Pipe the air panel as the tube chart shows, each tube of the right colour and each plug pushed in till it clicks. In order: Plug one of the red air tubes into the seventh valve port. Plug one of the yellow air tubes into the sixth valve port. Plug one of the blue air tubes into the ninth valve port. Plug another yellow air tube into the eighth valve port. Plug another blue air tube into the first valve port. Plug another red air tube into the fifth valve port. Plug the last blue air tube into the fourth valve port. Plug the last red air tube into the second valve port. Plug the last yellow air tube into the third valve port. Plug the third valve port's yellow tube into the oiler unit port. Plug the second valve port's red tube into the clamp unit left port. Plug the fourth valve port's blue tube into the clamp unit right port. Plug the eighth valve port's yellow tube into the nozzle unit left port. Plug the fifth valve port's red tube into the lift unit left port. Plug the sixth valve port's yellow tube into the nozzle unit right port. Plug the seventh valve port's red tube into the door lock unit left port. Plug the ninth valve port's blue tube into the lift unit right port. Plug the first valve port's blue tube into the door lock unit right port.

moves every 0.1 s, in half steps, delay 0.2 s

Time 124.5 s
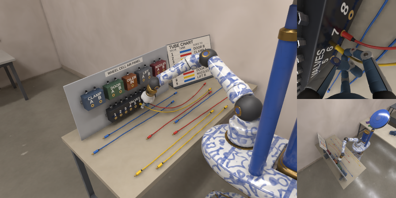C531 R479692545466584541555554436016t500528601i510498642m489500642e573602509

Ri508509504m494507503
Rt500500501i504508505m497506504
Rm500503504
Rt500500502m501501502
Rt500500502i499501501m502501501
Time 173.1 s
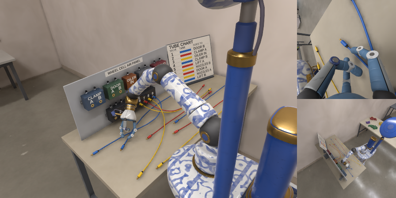C531 R454697475479574436523567571031t500528602i518510646m482511647e511601466

hold
hold
R495514486
R490526475500498500500
R490530471
R493526476
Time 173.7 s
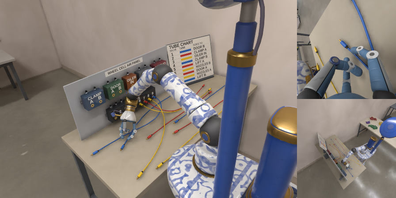C531 R453699473479574436523567571031t500528602i518510646m482511647e511601466

R493520480
R495516484
R497510490
Ri500503501m498504501
Ri501506502m496507502
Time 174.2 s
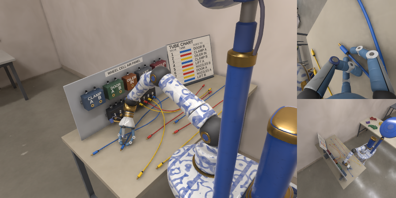C531 R451704468480574436522567571028t500528602i518508645m484507645e508603465

Ri502509503m494510503
Ri490500501m509500501
Ri485495494m515495495
Rm514495494
Ri494499496m505500497
R500500500i492501497m505502499
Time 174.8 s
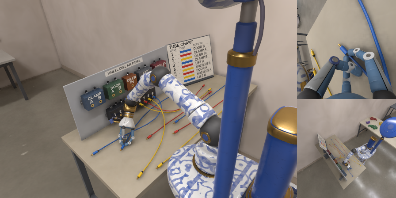C531 R451704467480574436523567571018t500528602i510506644m490505645e508603465

Ri491500496m506502499
Ri491499497m506501499
hold
hold
hold
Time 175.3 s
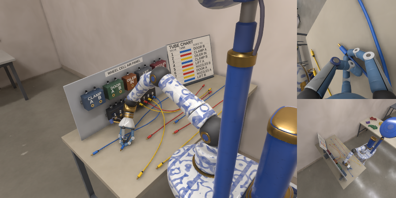C531 R451705467480574436523567571018t500528602i509505644m490505644e508603465

Rt500500497i490494495m511495495
Rt500500499i485491490m516492490
Ri485492490
Ri485496491m514496491
Rt500500501i486499492m514500492
Rt500500501m514500493
hold
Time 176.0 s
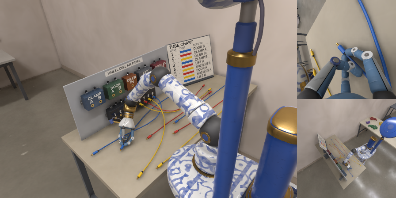C531 R451705467480574436523567571015t500528601i509500643m491500643e508603465

hold
hold
hold
R502472504
R505448510500504500500
R507446512500516500500
